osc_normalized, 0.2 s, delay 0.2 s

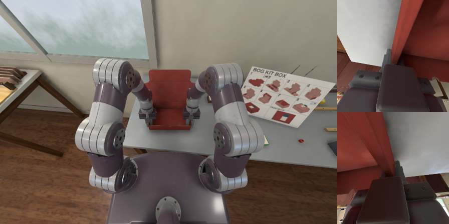R 347 -134 36, -36 0 -93, -2 -100 1, 16. L 354 120 38, -24 0 -97, -1 -100 0, 12. Base. Head 0 57. Camera 11 0 713, 54 0 -84, 0 -100 0

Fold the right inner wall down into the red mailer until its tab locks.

[0.001, -0.002, -0.038, 0.003, 0.025, 0.003, 0.68, 0.000, 0.000, 0.008, 0.001, 0.017, 0.001, 0.42, 0.000, 0.000, 0.000, 0.000, 0.000]
